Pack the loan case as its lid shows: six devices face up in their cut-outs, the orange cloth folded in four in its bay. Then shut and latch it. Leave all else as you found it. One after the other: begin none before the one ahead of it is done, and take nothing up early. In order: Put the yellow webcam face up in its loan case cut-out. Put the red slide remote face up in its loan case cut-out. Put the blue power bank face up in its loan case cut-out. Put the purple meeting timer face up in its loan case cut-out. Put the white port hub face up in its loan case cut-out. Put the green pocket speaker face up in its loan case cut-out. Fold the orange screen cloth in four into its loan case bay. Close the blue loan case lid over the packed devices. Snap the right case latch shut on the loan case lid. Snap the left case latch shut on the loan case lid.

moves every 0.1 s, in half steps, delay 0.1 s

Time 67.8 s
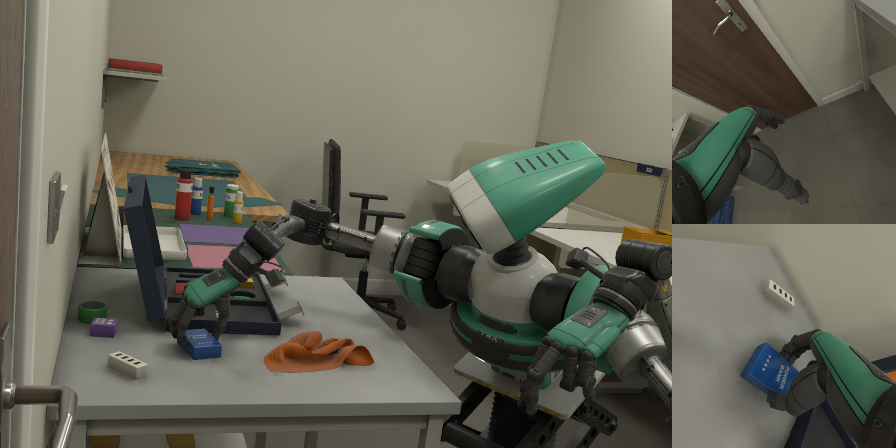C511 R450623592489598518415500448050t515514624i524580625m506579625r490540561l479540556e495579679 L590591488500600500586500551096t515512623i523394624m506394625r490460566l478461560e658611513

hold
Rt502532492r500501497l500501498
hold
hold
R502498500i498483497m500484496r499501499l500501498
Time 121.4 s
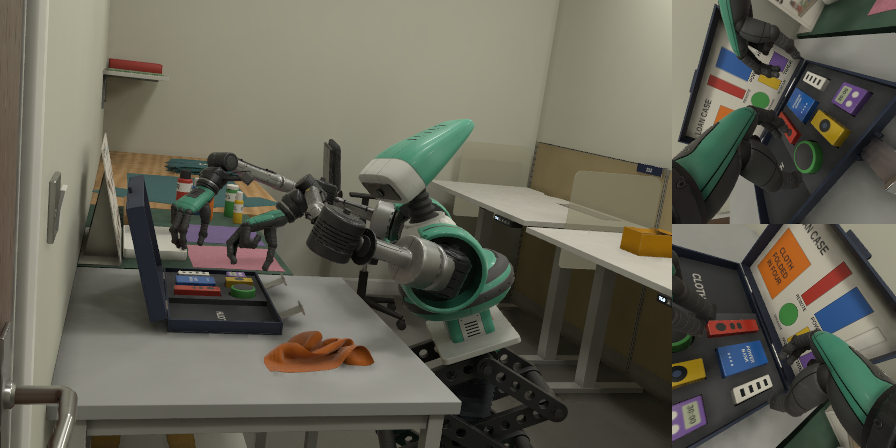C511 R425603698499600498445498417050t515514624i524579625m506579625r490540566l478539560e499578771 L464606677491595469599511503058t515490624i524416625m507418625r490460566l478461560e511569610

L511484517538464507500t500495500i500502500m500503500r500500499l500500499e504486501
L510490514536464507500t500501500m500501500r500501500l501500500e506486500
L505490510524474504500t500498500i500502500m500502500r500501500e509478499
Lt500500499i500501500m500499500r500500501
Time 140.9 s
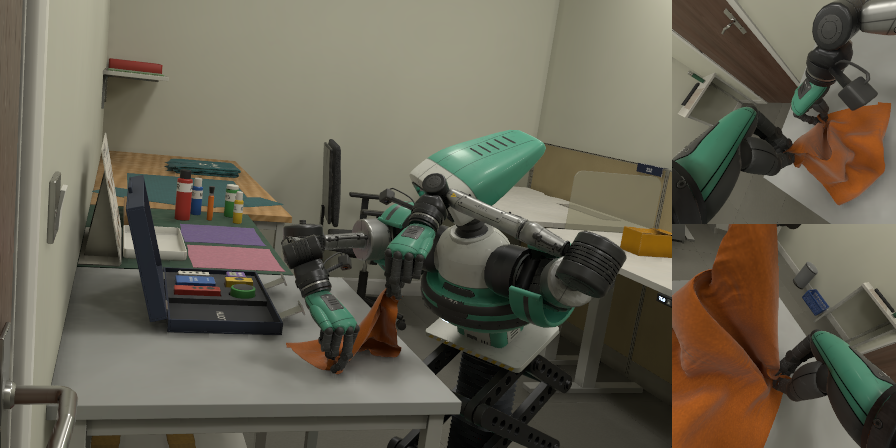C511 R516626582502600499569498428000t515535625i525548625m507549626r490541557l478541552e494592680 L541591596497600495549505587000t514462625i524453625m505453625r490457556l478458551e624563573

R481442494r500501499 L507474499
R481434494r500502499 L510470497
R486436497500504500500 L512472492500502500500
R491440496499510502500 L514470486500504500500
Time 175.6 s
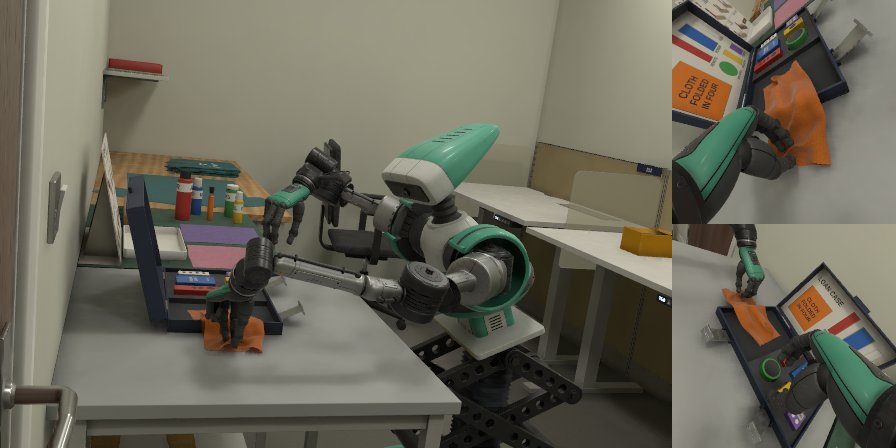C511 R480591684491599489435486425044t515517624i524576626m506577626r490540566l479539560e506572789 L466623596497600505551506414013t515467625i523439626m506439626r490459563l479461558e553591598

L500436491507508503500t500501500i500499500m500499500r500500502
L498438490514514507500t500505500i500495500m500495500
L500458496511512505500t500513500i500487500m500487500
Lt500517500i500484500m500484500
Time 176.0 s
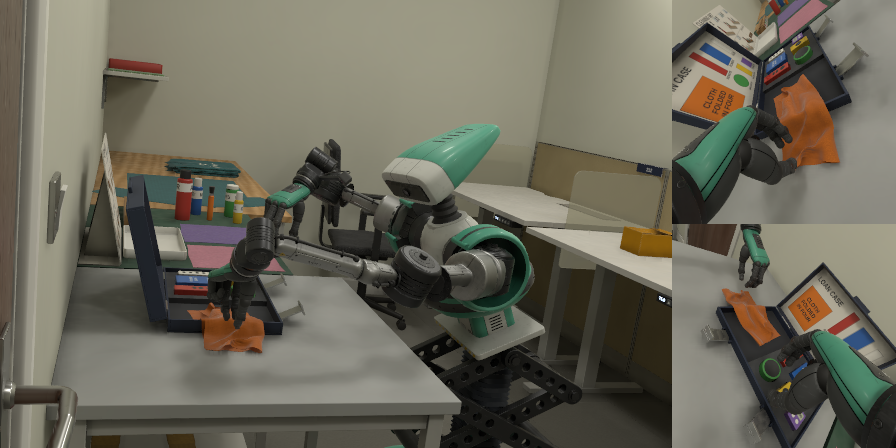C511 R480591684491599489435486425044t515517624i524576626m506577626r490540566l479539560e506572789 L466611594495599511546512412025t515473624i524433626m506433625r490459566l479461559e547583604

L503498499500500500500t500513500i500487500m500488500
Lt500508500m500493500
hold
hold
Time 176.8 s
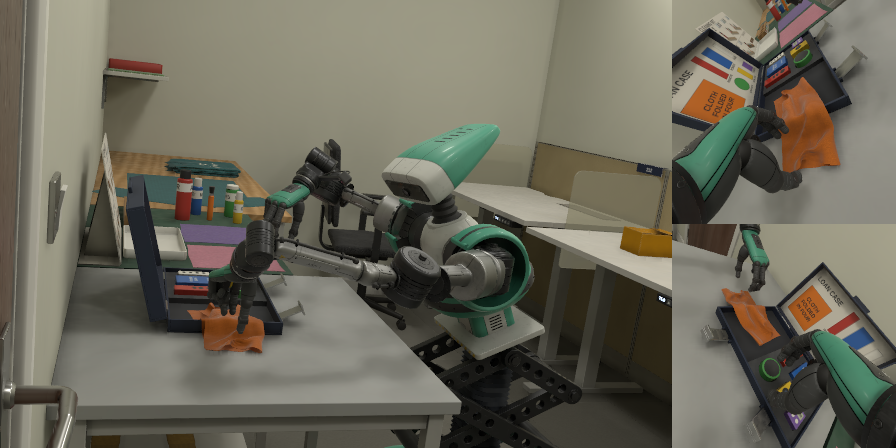C511 R480591684491599489435486425044t515517624i524576626m506577626r490540566l479539560e506572789 L466615595494599511547512413059t515490624i524416625m506417625r490459566l479461559e550587601

L501546512e518526484
L499536506
L499520502
hold
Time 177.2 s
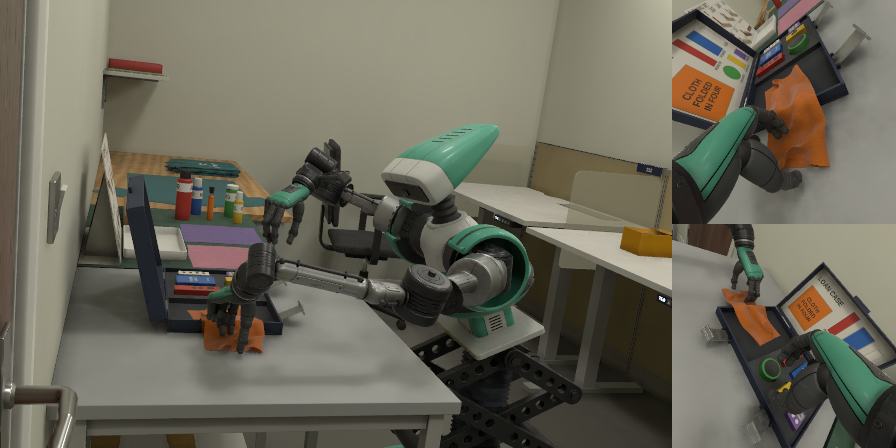C511 R480591684491599489435486425044t515517624i524576626m506577626r490540566l479539560e506572789 L466625597495599510550511414058t515490624i524417625m506417625r490459566l479461559e555592597

L500510500
hold
L500510500
L497510507497500496500t501500500
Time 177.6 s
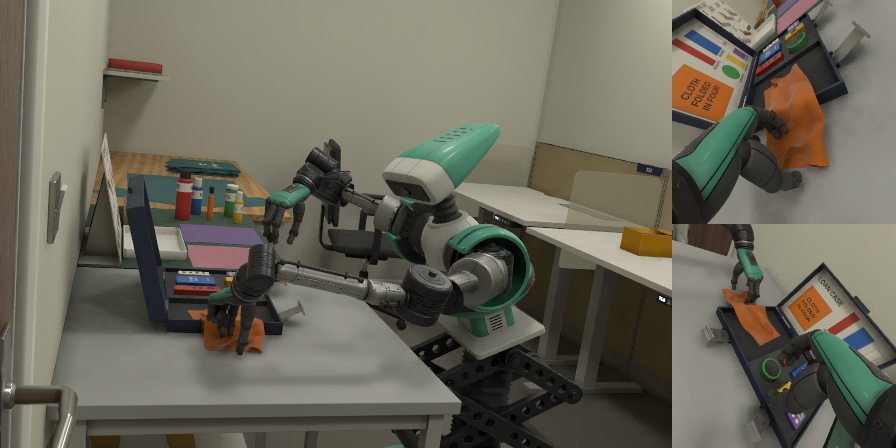C511 R480591684491599489435486425044t515517624i524576626m506577626r490540566l479539560e506572789 L466625597494599509550511414058t514490624i524417625m506417625r490459566l479461559e555592597

L490512515490500493500
L490512517488500492500
L492510512491500496500i500502500m500502500
L497508507t501493500i500505500m500505500
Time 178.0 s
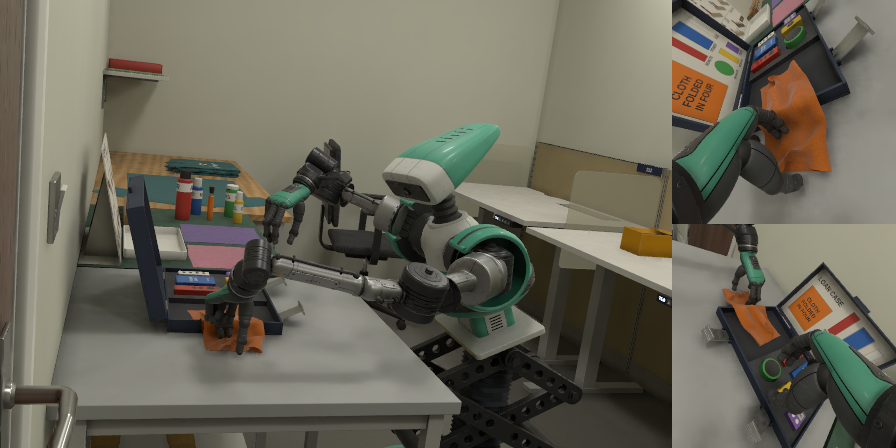C511 R480591684491599489435486425044t515517624i524576626m506577626r490540566l479539560e506572789 L465626599498600503551503414063t515494624i524417625m506417625r490459566l479461559e553591598

L498506504t500493500i500505500m500505500
L498506504t500494500i500505500m500505500
L497506505t500494500i500505500m500505500
L497506507i500505500m500504500
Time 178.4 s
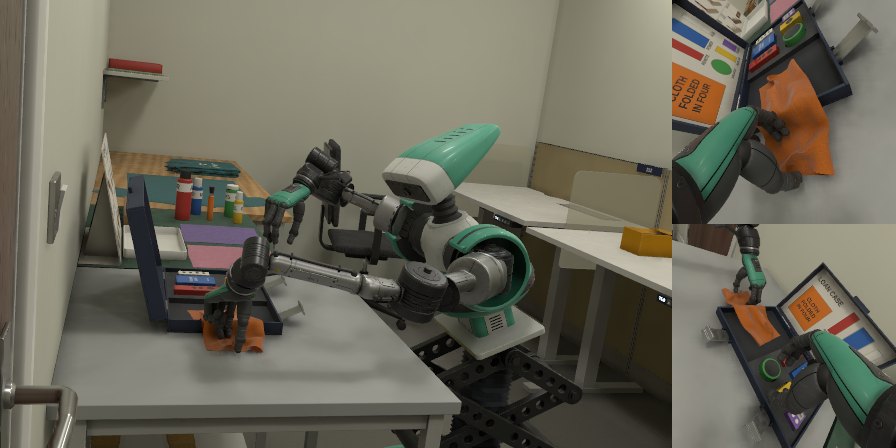C511 R480591684491599489435486425044t515517624i524576626m506577626r490540566l479539560e506572789 L465626600499600501551502414053t515490624i524422625m506423625r490459566l479461559e553591599

L497506505t500495500i500505500m500504500
L496508505503500499500t500494500i500505500m500504500
L496508505i500505500m500504500
L497508507i500505500m500504500
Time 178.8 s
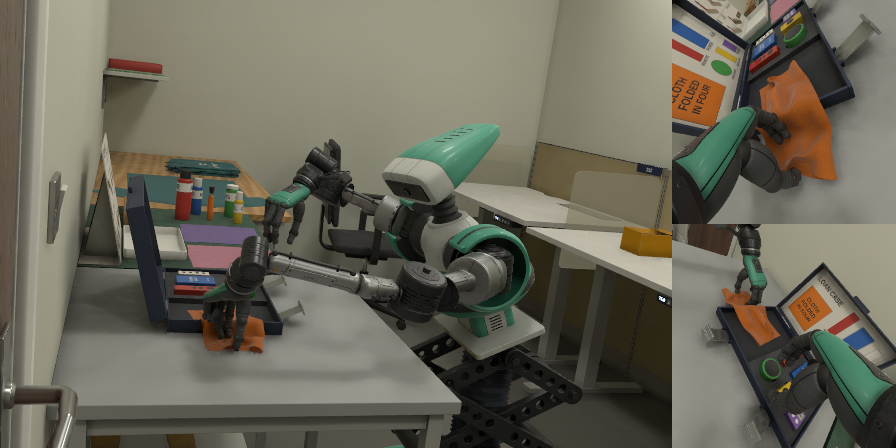C511 R480591684491599489435486425044t515517624i524576626m506577626r490540566l479539560e506572789 L464626601499600502551502414045t515488624i524427625m506428625r490459566l479461559e552591599

L497508507t500494500i500505500m500504500
L497508507502500501500t500494500i500505500m500504500
L495508506t500493500i500505500m500504500
L496508505i500505500m500504500
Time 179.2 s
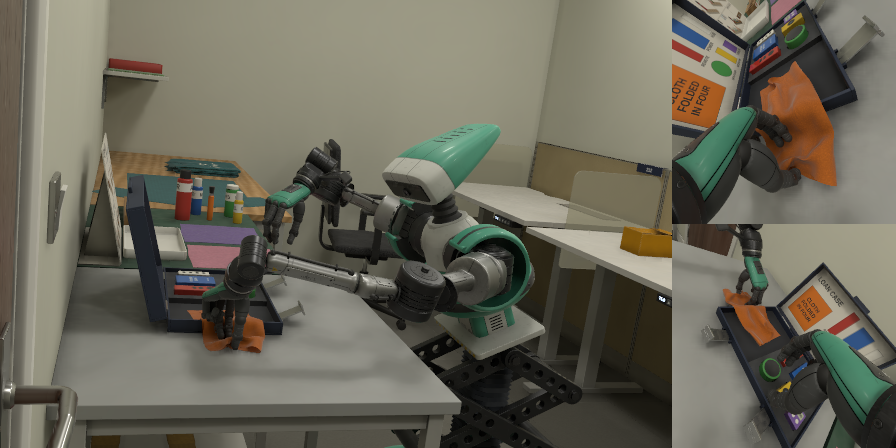C511 R480591684491599489435486425044t515517624i524576626m506577626r490540566l479539560e506572789 L463626603499600502551502414038t515486624i524434625m506433625r490459566l479461559e552591599

L495508506t500493500i500505500m500504500
L495508506504500502500t500493500i500505500m500504500
L497508507t500492500i500506500m500504500
L497508505504500502500t500492500i500506500m500504500
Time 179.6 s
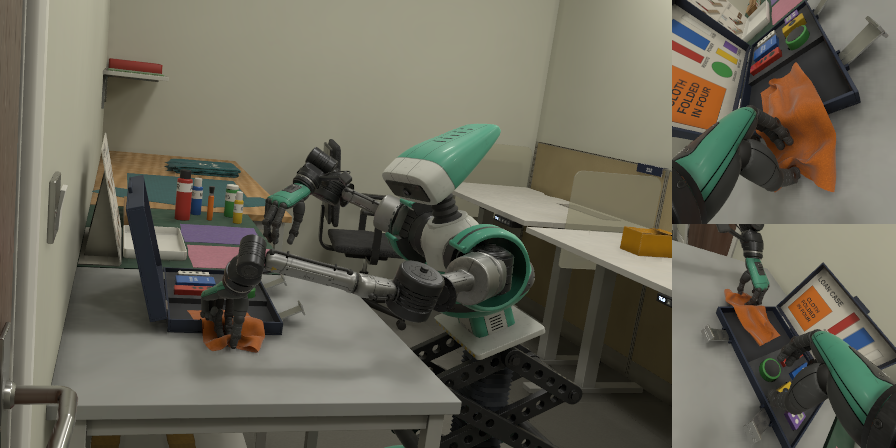C511 R480591684491599489435486425044t515517624i524576626m506577626r490540566l479539560e506572789 L463626604499600502551503414031t515485625i524440626m506438625r490459566l479461559e551591600

L497508507504500502500t501491500i500506500m500504501
L495510506t501491499i500506499m500504500
L496510505504502502500t501490499i500506499m500505500
Li500505499m500506499
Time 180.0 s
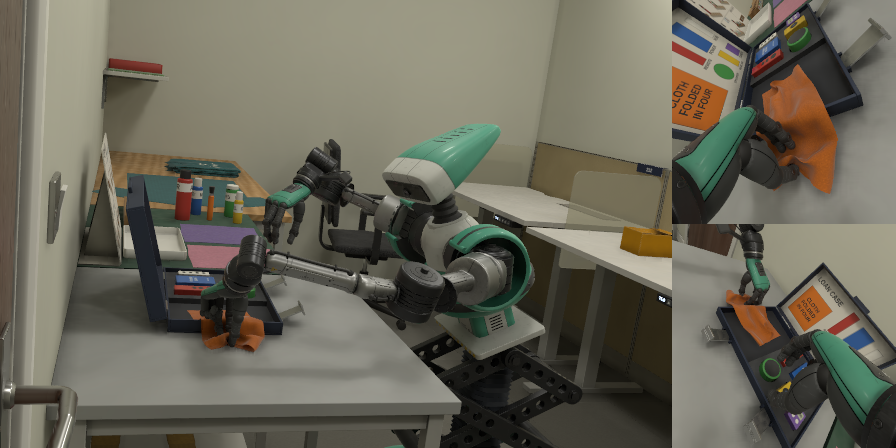C511 R480591684491599489435486425044t515517624i524576626m506577626r490540566l479539560e506572789 L462626605498600503551504414021t515481625i524447626m506443626r490459566l479461559e552592600

Lt500492500i500504500m500505500
Lt500493500m500505500
Lt500492500m500505500
L499510502t500491500i500501500
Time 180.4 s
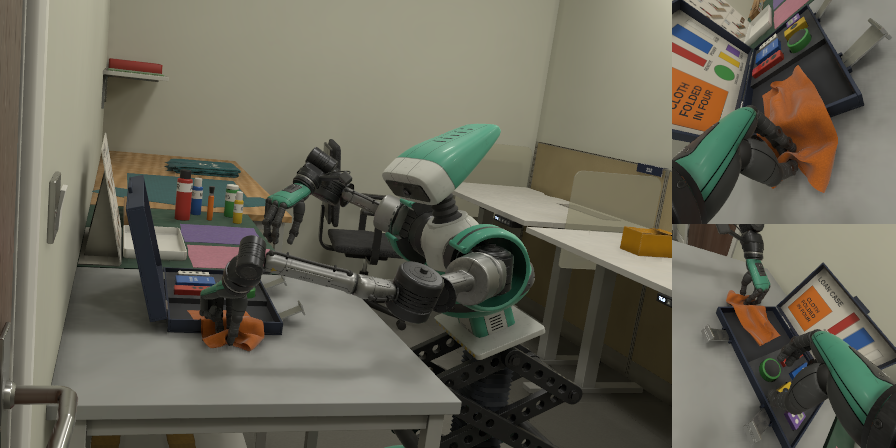C511 R480591684491599489435486425044t515517624i524576626m506577626r490540566l479539560e506572789 L462626605497600504550505414008t515474625i524453625m506450625r490459566l479461559e551592600

Lt500491500
Lt500491499
Lt500490499
Lt500490499
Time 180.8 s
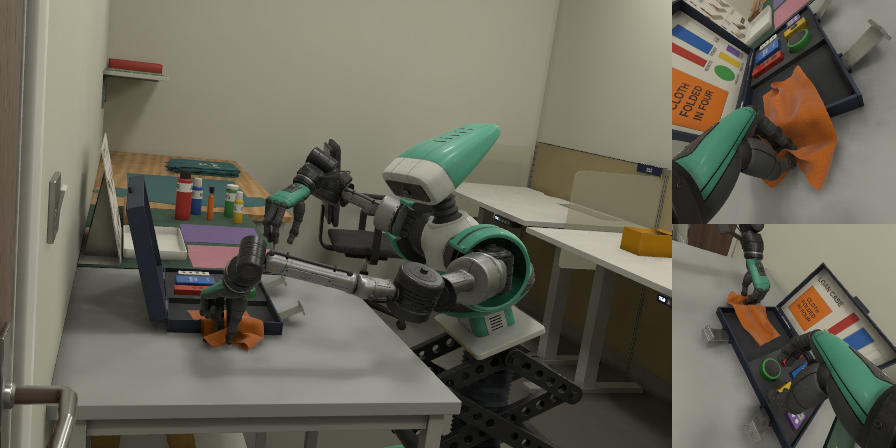C511 R480591684491599489435486425044t515517624i524576626m506577626r490540566l479539560e506572789 L462626605497600504550505414000t515468625i524453625m506453625r490459566l479461559e551592600

hold
Lt501492498i499503499m500503499
Lt501486496i498505498m499506497r500500498l500500498
Lt502481493i497508497m499509495r500500497
Ll501500497
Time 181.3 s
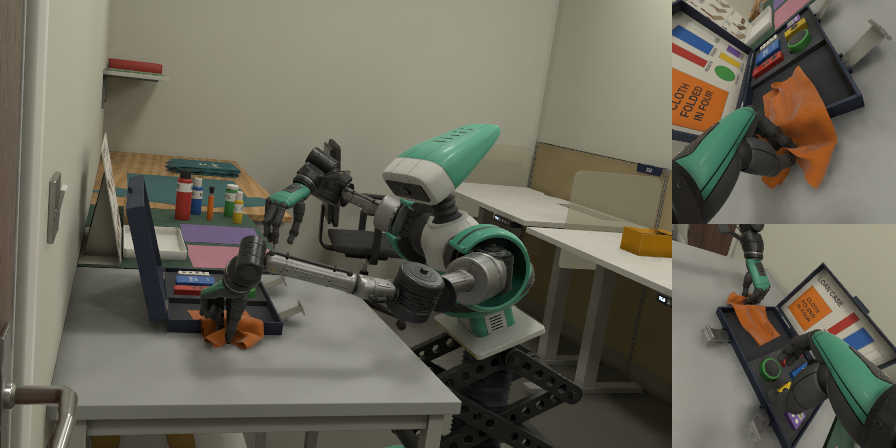C511 R480591684491599489435486425044t515517624i524576626m506577626r490540566l479539560e506572789 L462625605497600504550506414000t515465626i525452625m507452626r490459566l479461559e551592600

L500508500r500500497
Lr500500497l501499498
L500506500l500499498
Lr500500497l500500498
L501490498l500500498
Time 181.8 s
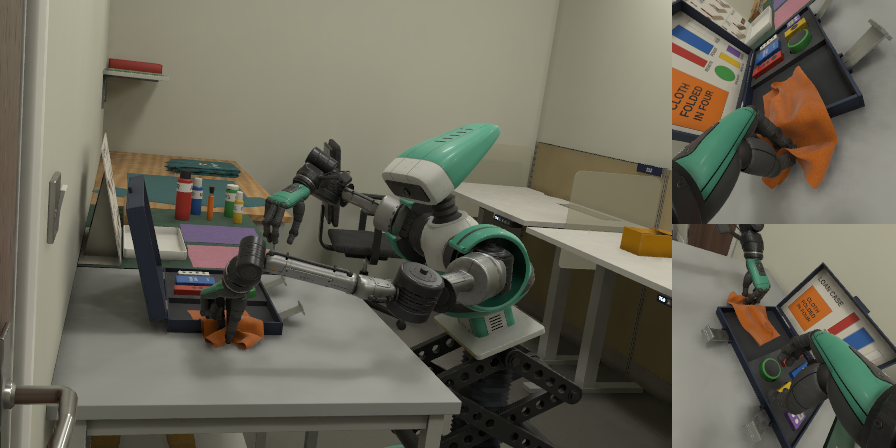C511 R480591684491599489435486425044t515517624i524576626m506577626r490540566l479539560e506572789 L462626605497600505550506414000t515465625i525453625m508452626r490459561l479460555e551592600

L502472496r500500497l500499498
L500454496l500499498
L502450496r499499498
L502450496l500499499
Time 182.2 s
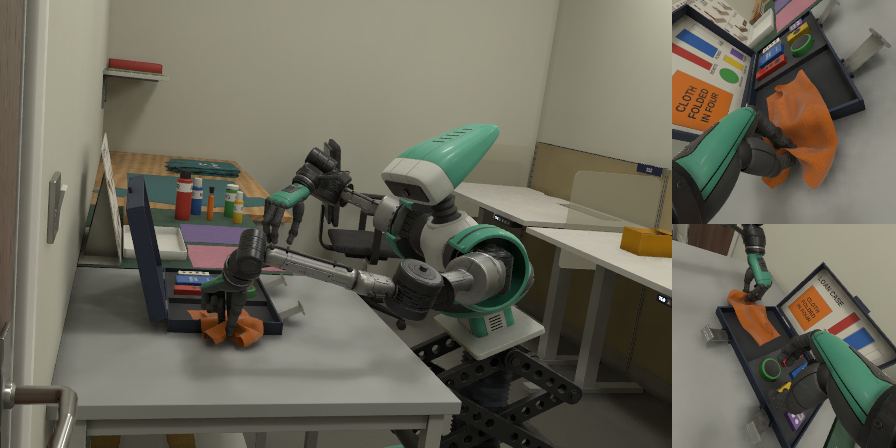C511 R480591684491599489435486425044t515517624i524576626m506577626r490540566l479539560e506572789 L462621604497600505550506414000t515465625i525454624m508452626r491459558l479459552e551590600

L502454496l500499499
L501466498r500499499
hold
Lr500498499
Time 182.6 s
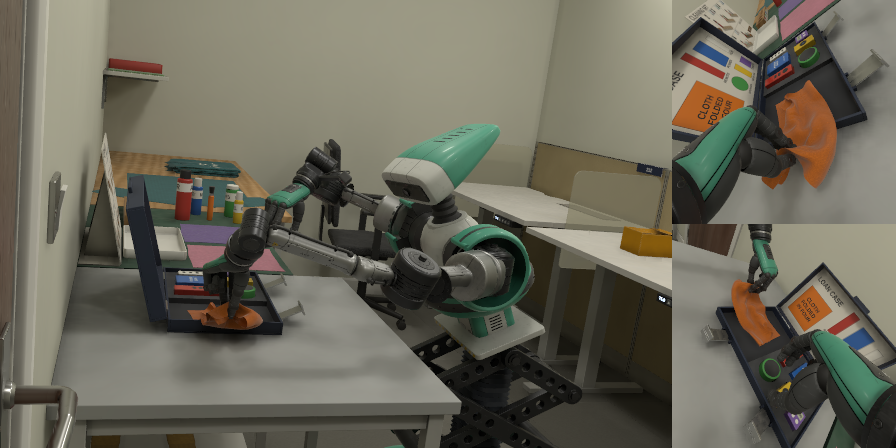C511 R480591684491599489435486425044t515517624i524576626m506577626r490540566l479539560e506572789 L462611604497600505550506414000t515465625i525454624m508452626r490458557l478458551e549585602

hold
hold
hold
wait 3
L492480521514496509500
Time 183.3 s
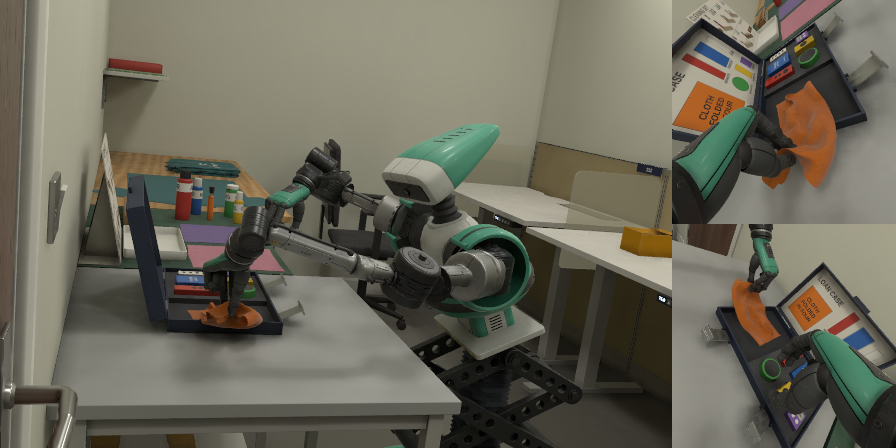C511 R480591684491599489435486425044t515517624i524576626m506577626r490540566l479539560e506572789 L462611604497600505550506414000t515465625i525454624m508452626r490457556l478458551e549585602

L486460544526492515500e519508483
L480460561523490513500e516506485
L478476569509490504500e504502495
L473498576502490501500
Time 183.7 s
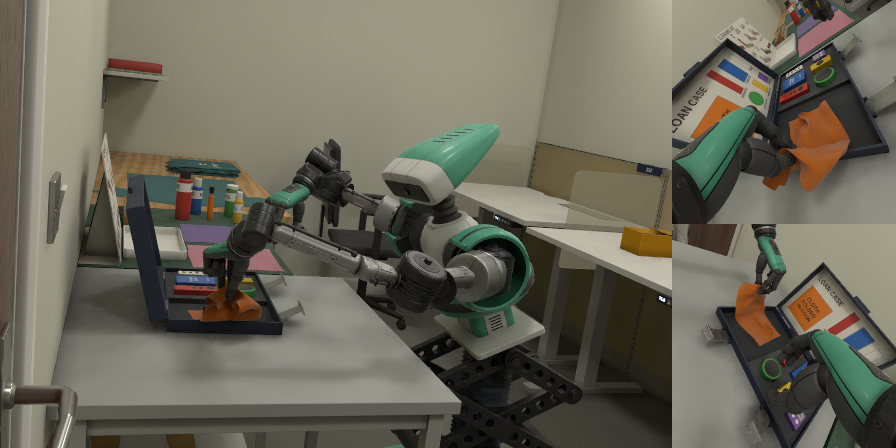C511 R480591684491599489435486425044t515517624i524576626m506577626r490540566l479539560e506572789 L458605613489598517554520418000t515465625i525454624m508452626r490457556l478458551e551586600

L472516573500488500500
L475532568498488499500
L479542559498488499500
L481548549496490498500
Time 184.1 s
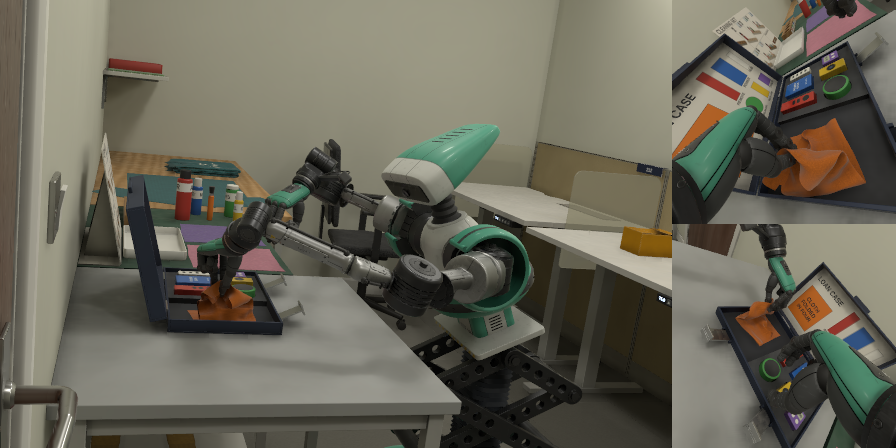C511 R480591684491599489435486425044t515517624i524576626m506577626r490540566l479539560e506572789 L453609628489598515560519423000t515465625i525454624m508452626r490457556l478458551e550589601

L486552540
L492550527498498499500
L496544514e503512499
L497524505
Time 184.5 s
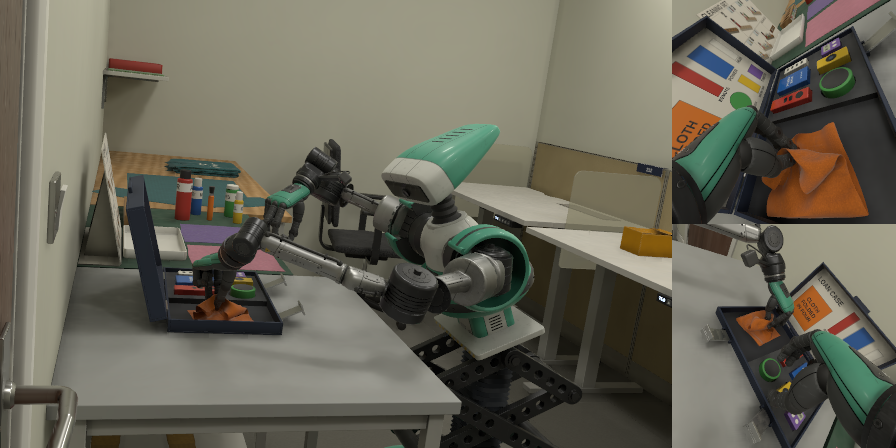C511 R480591684491599489435486425044t515517624i524576626m506577626r490540566l479539560e506572789 L450620635489599513563517425000t515465625i525454624m508452626r490457556l478458551e549593602

hold
L502500501
hold
hold
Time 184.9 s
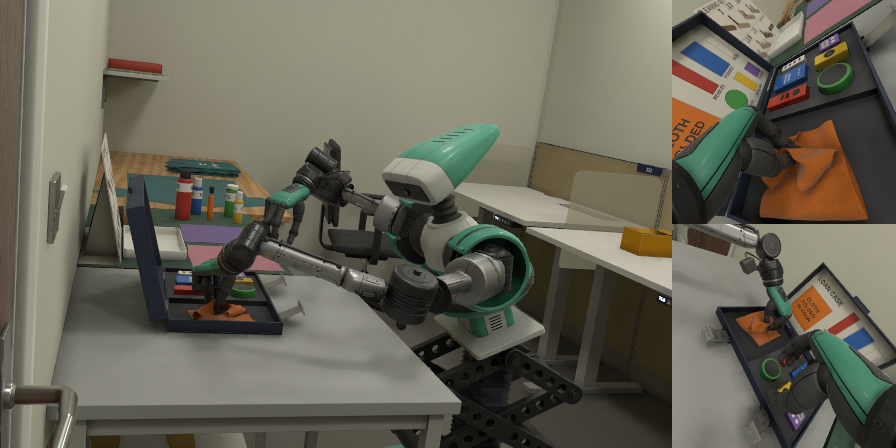C511 R480591684491599489435486425044t515517624i524576626m506577626r490540566l479539560e506572789 L450622636489599513563517425000t515465625i525454624m508452626r490457556l478458551e549593602

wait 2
L502498501502498501500i497505498m497507496
L501498503504498502500t501490496i500497501m499499498r500502502l501501502
L501498503503500504500t500502498i500486501m500487499r500501504l501501503
L504498506505500504500t500510499i501481501m500481500r500502509l501502507
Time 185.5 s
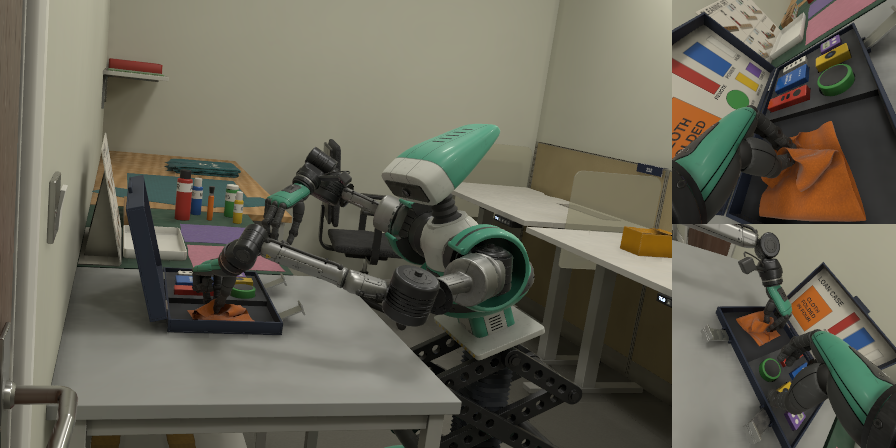C511 R480591684491599489435486425044t515517624i524576626m506577626r490540566l479539560e506572789 L450622636488598515564519425000t515463624i524451625m507450625r490458557l479459552e550594601

L507498517508500506500t500513500i500483500m499483500
L513498528511500510500t500509501i499489500l500501504
L516498536511500510500m500497500r500500502
L514496540511500510500l500500501
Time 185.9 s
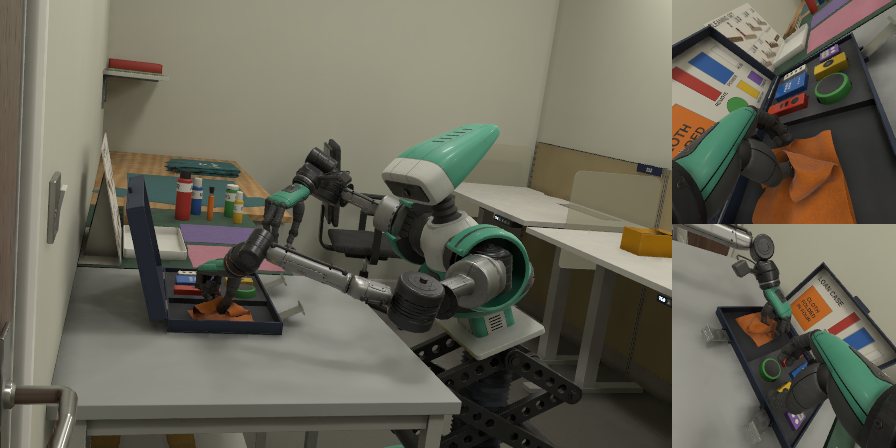C511 R480591684491599489435486425044t515517624i524576626m506577626r490540566l479539560e506572789 L452621640483596520563526427028t515475624i524432626m506431625r490459565l479461558e553596599

L512496544510500507500
L509498542508500506500t500499500
L494498531506500505500
L477498516i500501500
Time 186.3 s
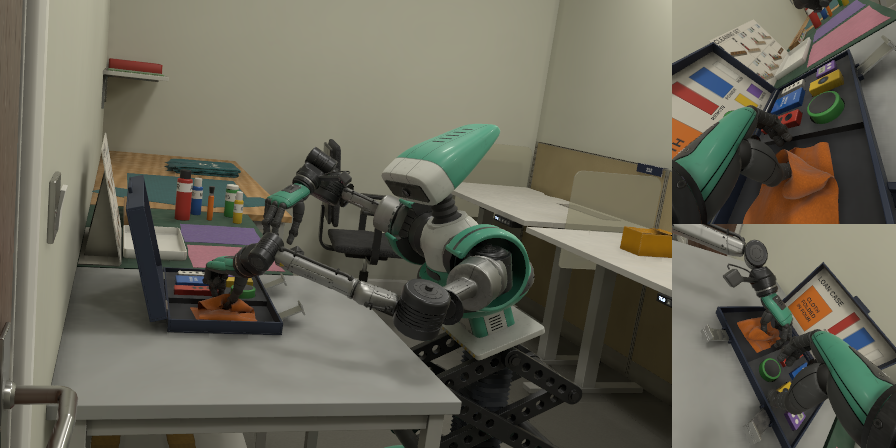C511 R480591684491599489435486425044t515517624i524576626m506577626r490540566l479539560e506572789 L453621649478594526561534429029t515475625i523431626m507431625r490459566l479461559e556599597

L460498501
L449498491502500501500
L444498487
L445498485e454484545
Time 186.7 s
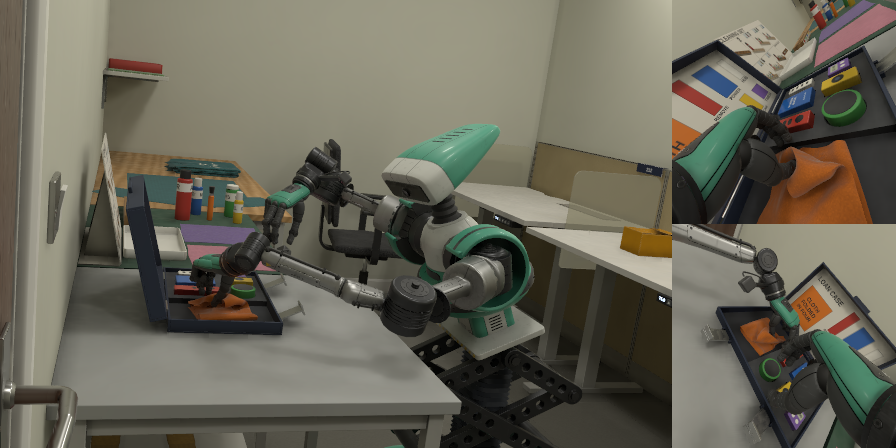C511 R480591684491599489435486425044t515517624i524576626m506577626r490540566l479539560e506572789 L444621649477593528561536429028t515475625i523432626m507431625r490459566l479461559e550600602

L454486489496500498500
L467468495493500497500t500502500i500497500m500498500
L491452496488500492500t500506500i500494500m500494500
L514438489485500489500
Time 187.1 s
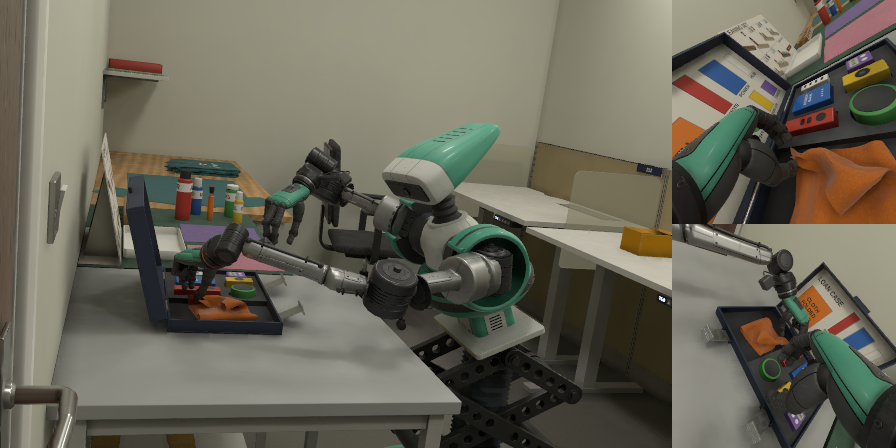C511 R480591684491599489435486425044t515517624i524576626m506577626r490540566l479539560e506572789 L436617647479595525561533428031t515476625i523430626m507430625r490459566l479461559e541595611

L535434477482500487500
L542440471482500487500
L530462479489498490500
L512484493
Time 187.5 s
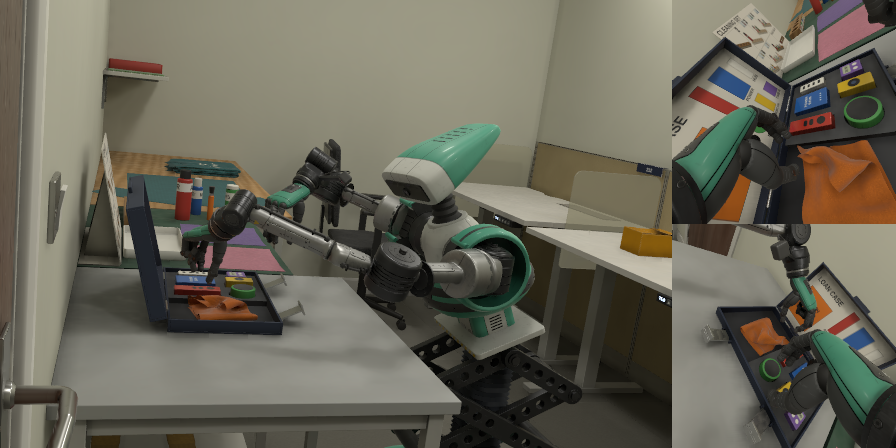C511 R480591684491599489435486425044t515517624i524576626m506577626r490540566l479539560e506572789 L443604642488598514564519425040t515480625i523426626m507425625r490459566l479461559e541586611

hold
hold
hold
hold
hold
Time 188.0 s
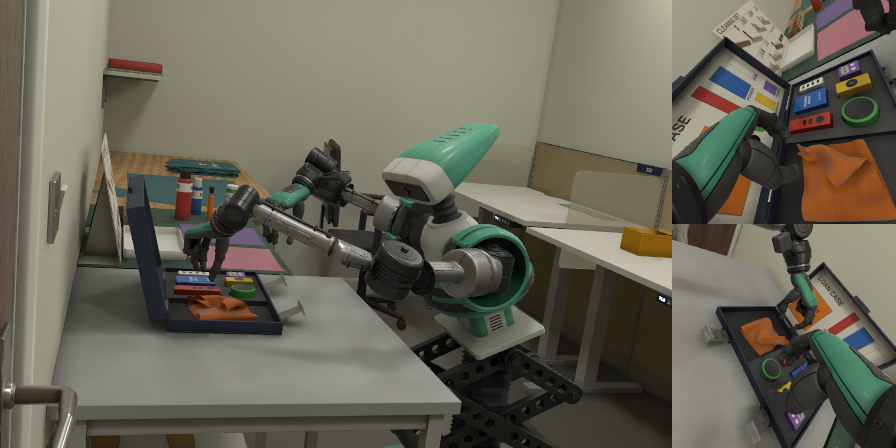C511 R480591684491599489435486425044t515517624i524576626m506577626r490540566l479539560e506572789 L444604642489598513564518425040t515480624i523426626m507425625r490459566l479461559e542584611

L501498503
hold
hold
hold
R514506522496486503500 L510506498501478494500t500505500i500495500m500496500
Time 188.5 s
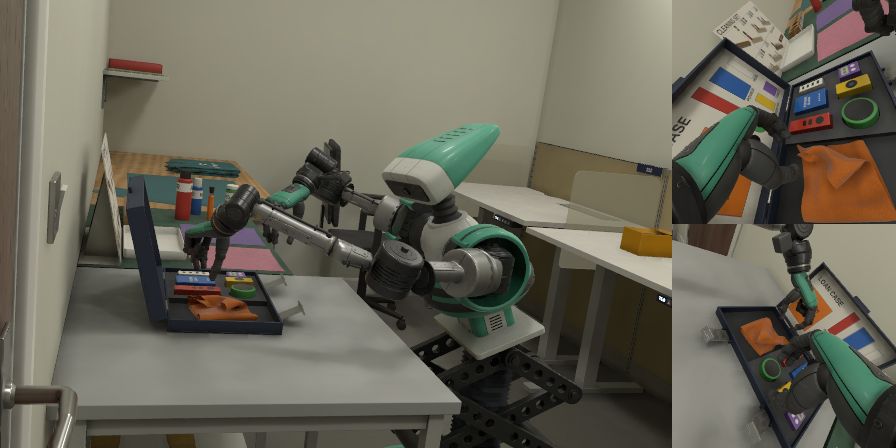C511 R480591684491599489435486425044t515517624i524576626m506577626r490540566l479539560e506572789 L444604642489598513564518425040t515480624i523426626m507425625r490459566l479461559e542584611

R525514545490474506500 L519512498503456488500m500495500e539498454
R532516559488468507500 L524516500504444486500i500496500
R532516558488468506500 L524514500504442486500
R532516555490468506500 L522516500502442486500
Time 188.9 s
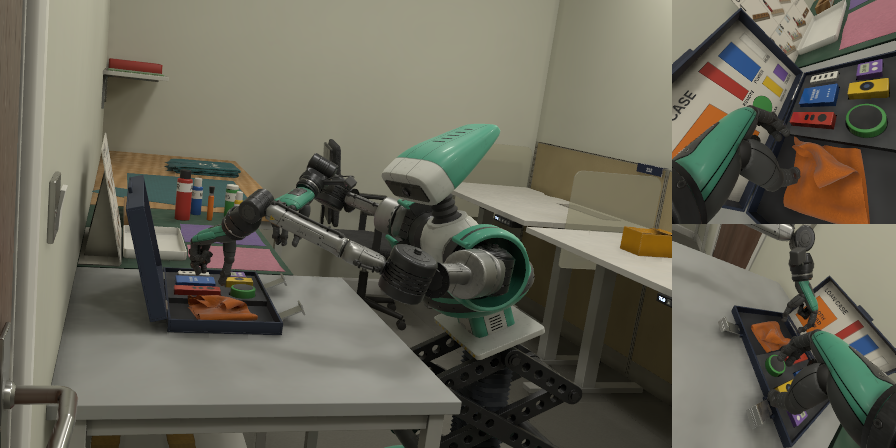C511 R485594692489598481450479416044t515517624i524576626m506577626r490540566l479539560e510577800 L447606642492599513585513448049t515485624i524421626m507421625r490459566l479461559e548584604

R529516551490470506500 L523516498504442486500
R518510533494480504500 L522518500504442486500
R507504512 L519520498504446486500e512482493
L514528498502464490500
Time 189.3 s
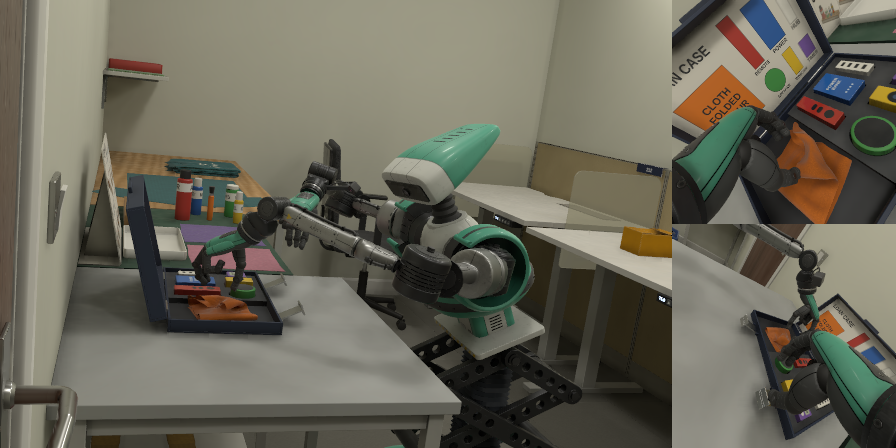C511 R489596700489596474466472410044t515517624i524576626m506577626r490540566l479539560e519584813 L452610642496599513599506487049t515485624i524421626m507420625r490459566l479461559e553582599

L510540498502482496500
L506548501501494498500
L504546500
L504530502
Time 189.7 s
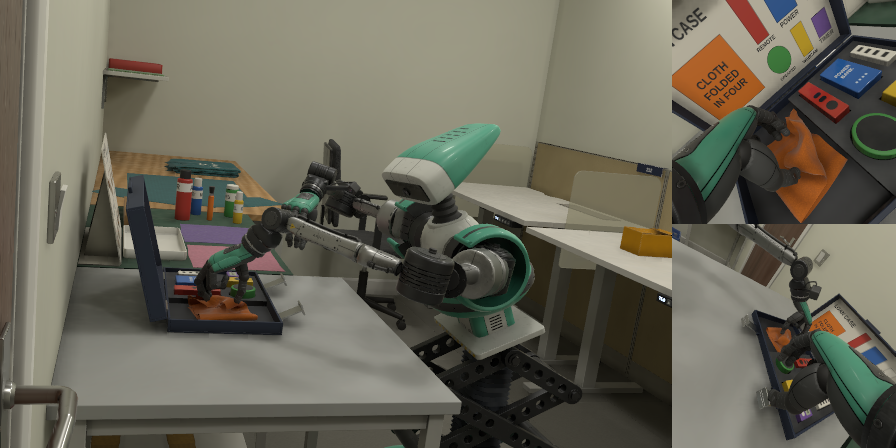C511 R489597700490596474466473410044t515517624i524576626m506577626r490540566l479539560e519584813 L454618641498599514600502500049t515485624i524421626m507420625r490459566l479461559e555582597

hold
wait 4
R500500500
R500502500 L499500497
hold
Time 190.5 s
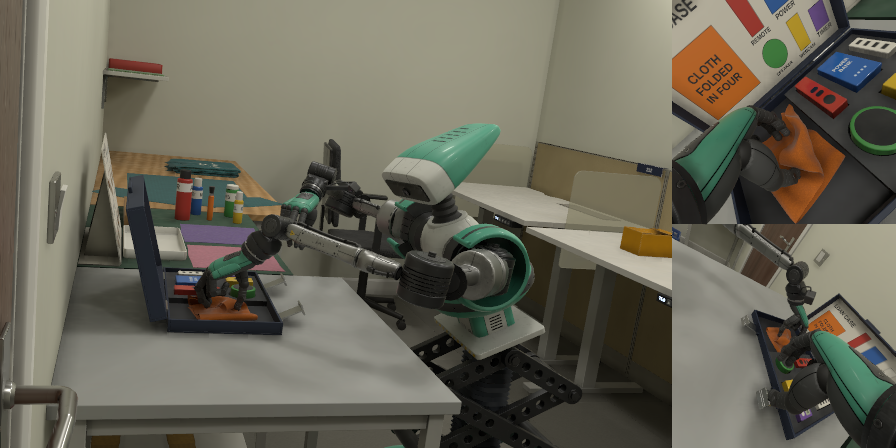C511 R489597700490596474466473410044t515517624i524576626m506577626r490540566l479539560e519584813 L454621641498599514600502499049t515485624i524421626m507420625r490459566l479461559e555584597

L500500500
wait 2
Lt500494500i500505500m500505500
hold
Lt500494500i500506500m500505500
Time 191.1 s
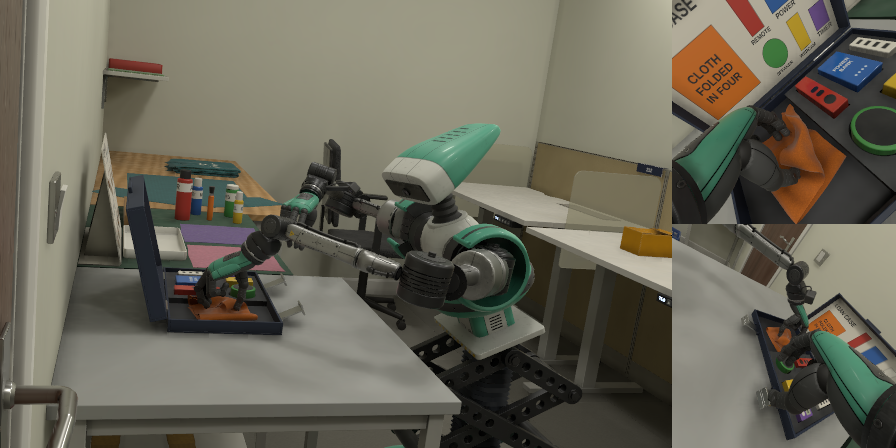C511 R489597700490596474466473410044t515517624i524576626m506577626r490540566l479539560e519584813 L454621641498599514600502499047t515484625i524422626m507422625r490459566l479461559e555584597

Lt500495500i500506500m500505500
Lt500496500i500506500m500505500
Lt500496500i500506500m500505500
Lt500496500i500506500m500505500
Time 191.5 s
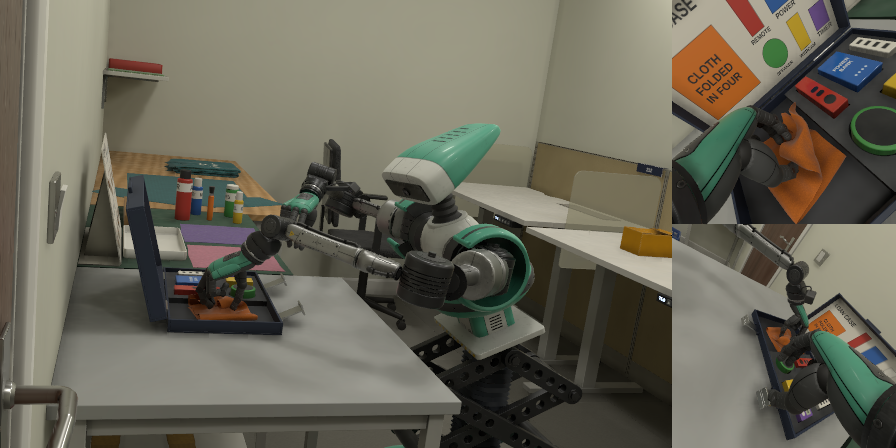C511 R489597700490596474466473410044t515517624i524576626m506577626r490540566l479539560e519584813 L454621641498599514600502499032t515477625i524430626m507429625r490459566l479461559e555584597

Lt500495500i500506500m500505500
Lt500495500i500507500m500505500
Lt500495500i500507500m500505500
Lt500495500i500507500m500505500
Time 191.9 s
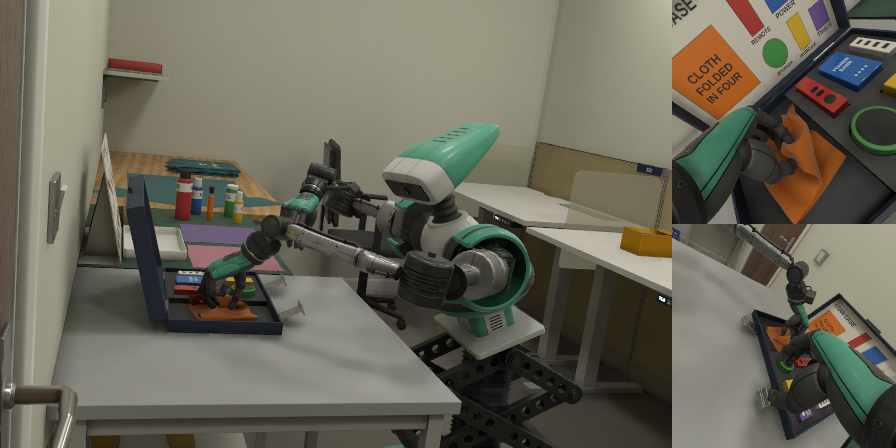C511 R489597700490596474466473410044t515517624i524576626m506577626r490540566l479539560e519584813 L454621641498599514600502499020t515472625i524438626m507435625r490459566l479461559e555584597

Lt500495500i500507500m500505500
Lt500495500i500507499m500505500
Lt500494500i500508499m500505500
Lt500494500i500506499m500505500
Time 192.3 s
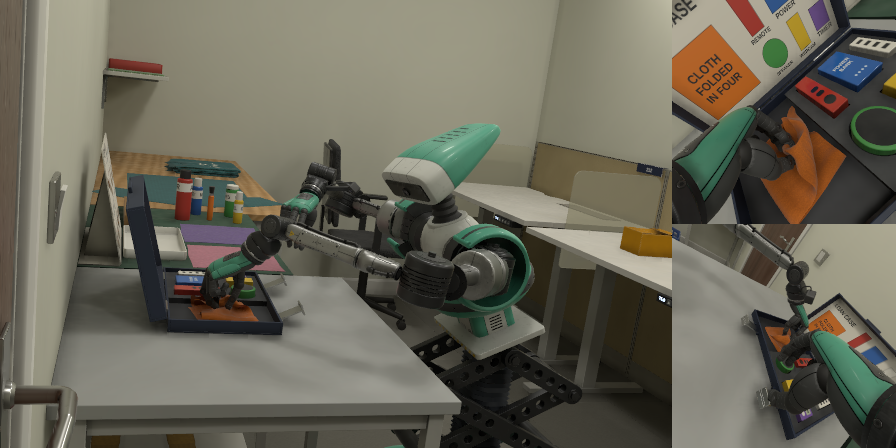C511 R489597700490596474466473410044t515517624i524576626m506577626r490540566l479539560e519584813 L454621641498599514600502499007t515466625i524447626m507441625r490459566l479461559e555584597

Lt500494500i500505499m500506500
Lt500492500m500506500
Lt500490499m500506499
Lt501495498m500507499
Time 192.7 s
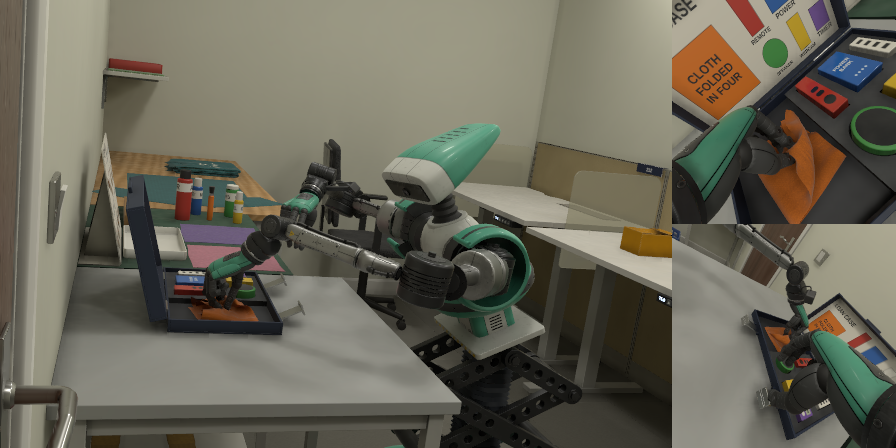C511 R489597700490596474466473410044t515517624i524576626m506577626r490540566l479539560e519584813 L454621641498599514600502499000t514463626i525451626m507447626r490459566l479461559e555584597

Lt502488497i498505498m499506498
Lt502483495i497507498m499507497r500500497l500500498
Lt502480494i497507497m499507496
L500498500r500500497l501500497
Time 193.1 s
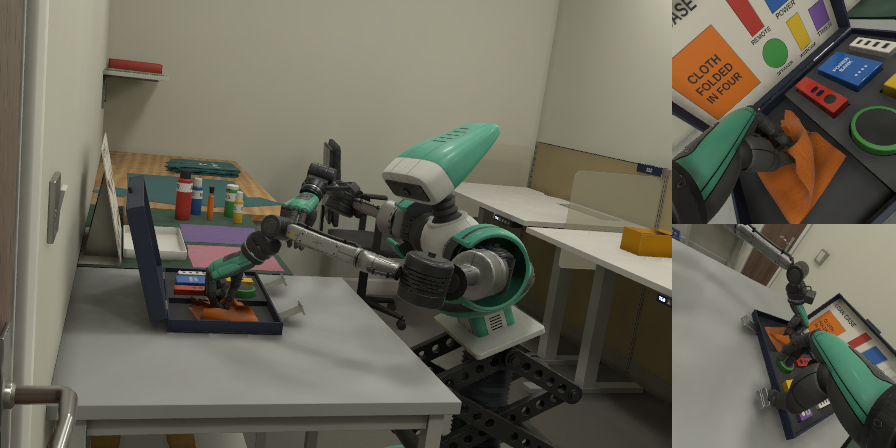C511 R489597700490596474466473410044t515517624i524576626m506577626r490540566l479539560e519584813 L454621641498599514600502499000t514462626i525451625m507449627r490459565l479460559e555584597

L500496500r500500497
Ll501499498
Lr500500497l500500498
L502490505496500500500l500500498
